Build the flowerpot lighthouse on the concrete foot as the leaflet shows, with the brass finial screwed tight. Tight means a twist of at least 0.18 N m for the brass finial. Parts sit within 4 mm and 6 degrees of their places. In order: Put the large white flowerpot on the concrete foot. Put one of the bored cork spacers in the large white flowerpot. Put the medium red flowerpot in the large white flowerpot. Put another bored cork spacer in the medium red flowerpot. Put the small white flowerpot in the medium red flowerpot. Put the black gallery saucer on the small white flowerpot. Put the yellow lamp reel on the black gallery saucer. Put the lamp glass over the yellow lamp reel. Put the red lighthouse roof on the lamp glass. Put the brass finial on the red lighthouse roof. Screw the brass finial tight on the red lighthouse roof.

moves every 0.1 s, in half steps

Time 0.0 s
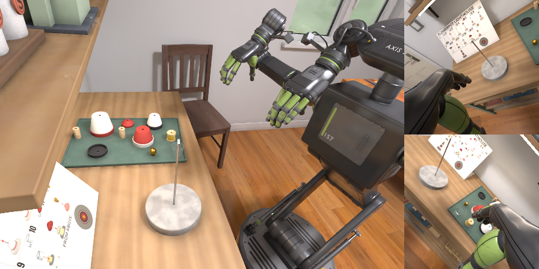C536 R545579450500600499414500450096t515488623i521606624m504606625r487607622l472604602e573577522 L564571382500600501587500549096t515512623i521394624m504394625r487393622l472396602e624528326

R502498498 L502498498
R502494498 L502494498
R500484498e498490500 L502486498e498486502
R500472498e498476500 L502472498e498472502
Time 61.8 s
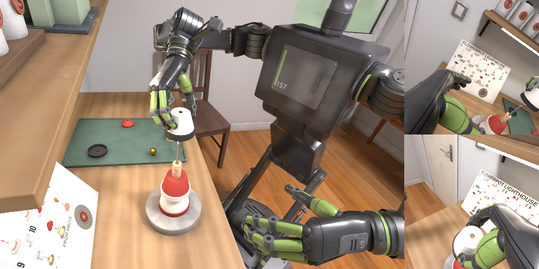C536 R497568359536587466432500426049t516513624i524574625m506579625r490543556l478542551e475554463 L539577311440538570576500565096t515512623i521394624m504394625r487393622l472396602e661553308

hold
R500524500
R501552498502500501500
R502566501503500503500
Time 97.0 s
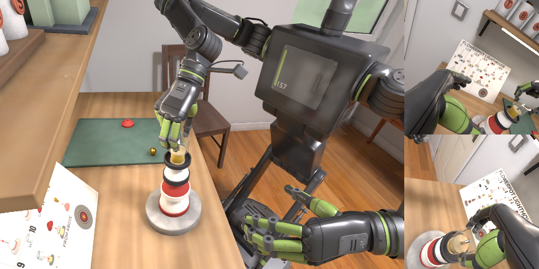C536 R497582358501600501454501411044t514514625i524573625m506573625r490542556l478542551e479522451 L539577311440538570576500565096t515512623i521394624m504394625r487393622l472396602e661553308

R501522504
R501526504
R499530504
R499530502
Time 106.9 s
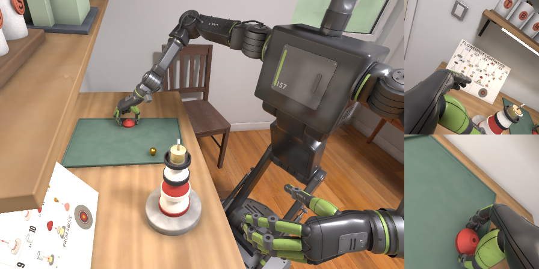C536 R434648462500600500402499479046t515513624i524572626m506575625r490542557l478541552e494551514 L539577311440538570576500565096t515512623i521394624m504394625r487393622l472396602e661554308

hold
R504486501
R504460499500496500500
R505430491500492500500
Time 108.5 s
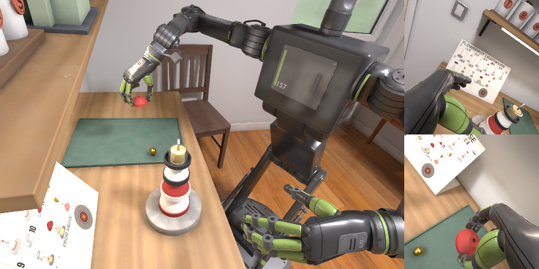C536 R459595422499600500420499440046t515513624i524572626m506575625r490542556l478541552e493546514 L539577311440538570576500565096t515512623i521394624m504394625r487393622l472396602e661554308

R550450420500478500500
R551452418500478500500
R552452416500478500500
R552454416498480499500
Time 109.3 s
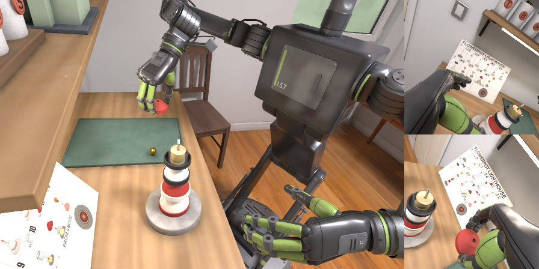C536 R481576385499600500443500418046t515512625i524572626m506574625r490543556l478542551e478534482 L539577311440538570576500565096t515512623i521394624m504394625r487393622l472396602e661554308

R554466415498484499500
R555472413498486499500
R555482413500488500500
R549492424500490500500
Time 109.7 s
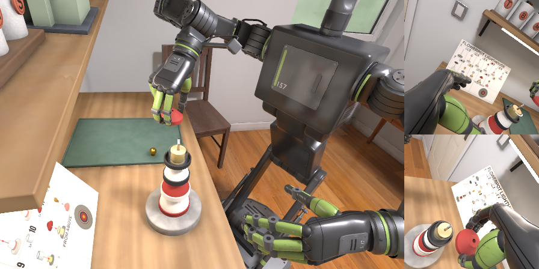C536 R493571366500600501451501413046t514512625i524572626m506574625r489543555l478542551e477528461 L539577311440538570576500565096t515512623i521394624m504394625r487393622l472396602e661554308

R539502441498492499500
R525504464497494501500
R510502489
R501500503498500499500
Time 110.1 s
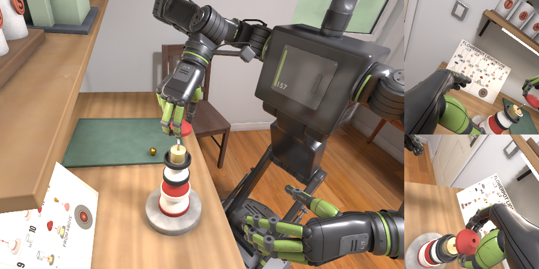C536 R498572358499600500454500411046t514512625i524572626m506574625r489543555l478542551e478528451 L539577311440538570576500565096t515512623i521394624m504394625r487393622l472396602e661554308

hold
hold
hold
hold
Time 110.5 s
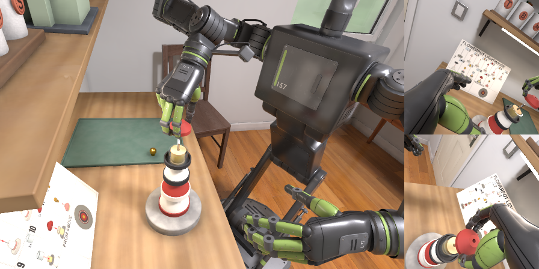C536 R497572359500600500454500411046t514512625i524572626m506574625r489543555l478542551e477528451 L539577311440538570576500565096t515512623i521394624m504394625r487393622l472396602e661554308

R499498504
hold
hold
R501498504
hold
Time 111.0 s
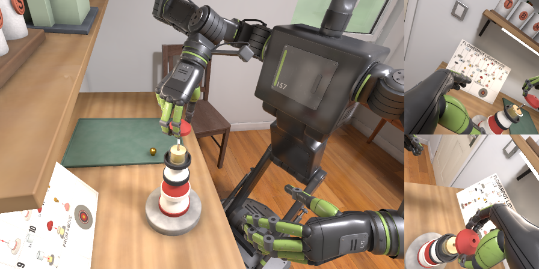C536 R497572359500600500454500411046t514512625i524572626m506574625r489543555l478542551e477528452 L539577311440538570576500565096t515512623i521394624m504394625r487393622l472396602e661554308

R501502503
R503514499502500501500
R504526495e501504485
R501526496502500501500
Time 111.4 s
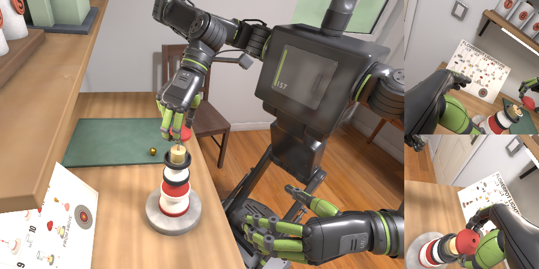C536 R498576358500600501454501411046t514512625i524572626m506574625r489543555l478542551e477529450 L539577311440538570576500565096t515512623i521394624m504394625r487393622l472396602e661553308

R502520501
R501520504
R501522504
R501528504
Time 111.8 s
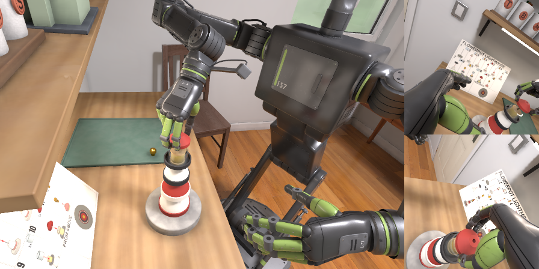C536 R498581358500600501454501411046t514512625i524572626m506574625r489543555l478542551e477531450 L539577311440538570576500565096t515512623i521394624m504394625r487393622l472396602e661553308

R501532503
R501528503
R501520503
hold
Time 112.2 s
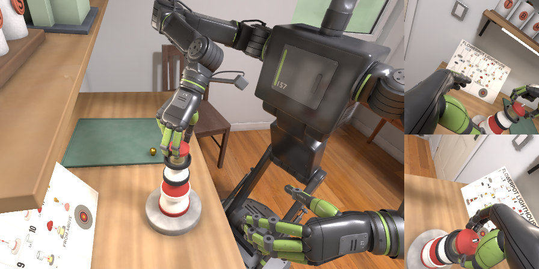C536 R498587357499600501454501411046t514512625i524571626m506574625r489543555l478542551e476534449 L539577311440538570576500565096t515512623i521394624m504394625r487393622l472396602e661553308

R501502504
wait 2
Rt501507499i500497499m500497499
R501500504t500501500i500499500m500499500
R501496504t500498500i500502500m500502500
R500490506t500496500i500504500m500504500
R495472515500502500500t500494500i500513500m500508500r500499502l500499501
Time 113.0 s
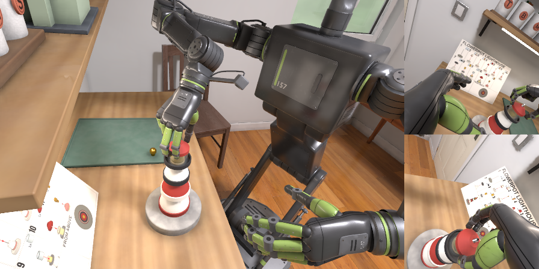C536 R498586358500600501454501411051t514510625i524574626m506577625r489543555l478542551e476534449 L539577311440538570576500565096t515512623i521394624m504394625r487393622l472396602e661553308

R489458528499506502500t501497500m500507500r500498506l501497503
R477486556497514501500t501502500i500506500r500499504l501498506
R466528581498522499500r501497504l501499504
R461552590501528498500r500499505
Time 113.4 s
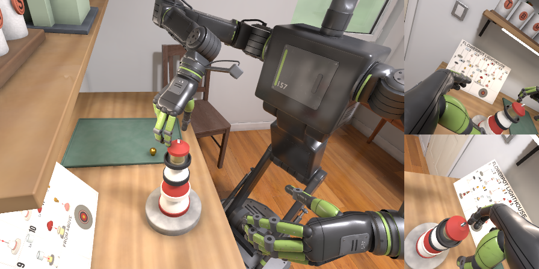C536 R493585368499600500445500416060t515509625i524584626m506584625r490541561l478540556e475534460 L539577311440537570576500565096t515512623i521394624m504394625r487393622l472396602e661553308

R462560588500530500500l500500502
R466564583500530500500r500501503
R468566582500532500500l500500502e505530567
R466566583500530500500r500500501e510528565
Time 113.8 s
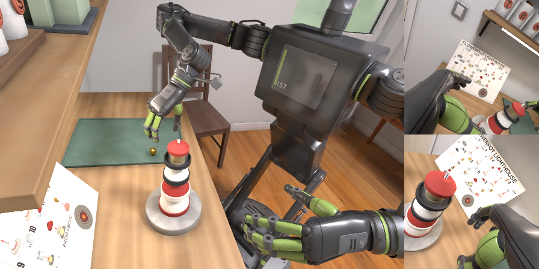C536 R485599387500600500427500431059t515510625i524584626m506584625r490540565l478540558e476541476 L539577311440538570576500565096t515512623i521394624m504394625r487393622l472396602e661554308

R466564583500524500500r500500501l501500501
R465564585500516500500
R467568586500508500500l501500501
R466568581500504500500l500499501
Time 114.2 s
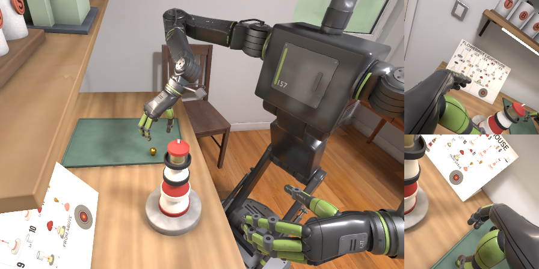C536 R477614404500600500419500442059t515510625i524584626m506584625r490540566l479540559e481548493 L539577311440538570576500565096t515512623i521394624m504394625r487393622l472396602e661553308

R471570573
R480564552
R490552528
R496530511
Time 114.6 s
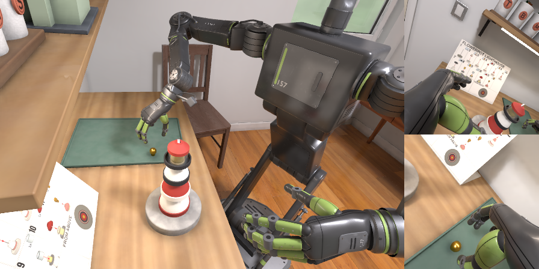C536 R472628416500600500418500443059t515510625i524584626m506584625r490540566l478539560e485552502 L539577311440538570576500565096t515512623i521394624m504394625r487393622l472396602e661553308

R499508502
hold
hold
hold
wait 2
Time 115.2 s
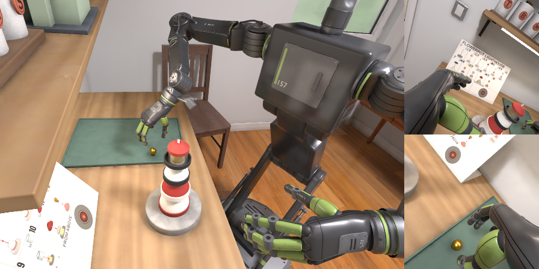C536 R471629416500600500418500442059t515510625i524584626m506584625r490540566l478539560e485552502 L539577311440538570576500565096t515512623i521394624m504394625r487393622l472396602e661553308

hold
hold
R501510503t500505500i500496500m500495500
R501524504
R500538506i500496500m500495500
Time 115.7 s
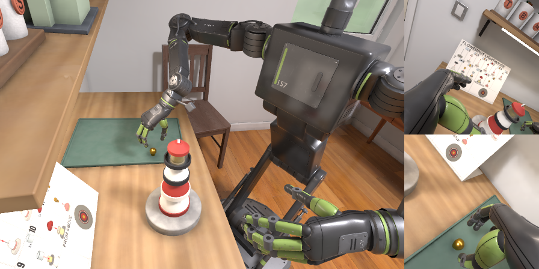C536 R471633416500600500418500443051t515514625i524580626m506579625r490540566l478539560e485553501 L539577311440538570576500565096t515512623i521394624m504394625r487393622l472396602e661553308

R500546506500498500500t500504500i500495500m500495500
R500546506t500504500i500494500m500495500
R501540504t500504500i500494500m500495500
R501530503t500504500i500493500m500495500
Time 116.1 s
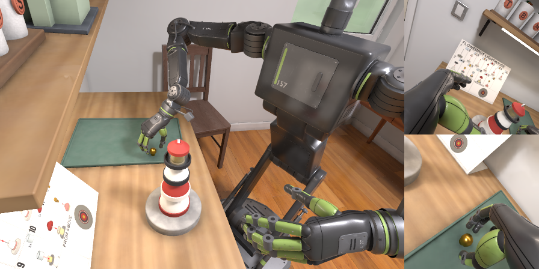C536 R471643417500600500419500442041t515518625i524574626m506573625r490540566l478539560e484556499 L539577311440538570576500565096t515512623i521394624m504394625r487393622l472396602e661553308

R502518501t500504500i500493500m500495500
R502506501t500504500i500493500m500495500
Rt500505500i500493499m500495500
R501498503t500505500i500493499m500495500
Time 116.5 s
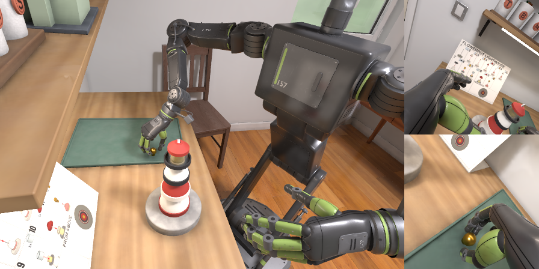C536 R471644417500600500419500442028t515523625i524564625m506567625r490540566l478539560e484558498 L539577311440538570576500565096t515512623i521394624m504394625r487393622l472396602e661553308

Rt500505500i500494500m500495500
Rt500505500i499495500m500495500
Rt500506500i499495500m500495500
Rt500503499i499498499m500499499
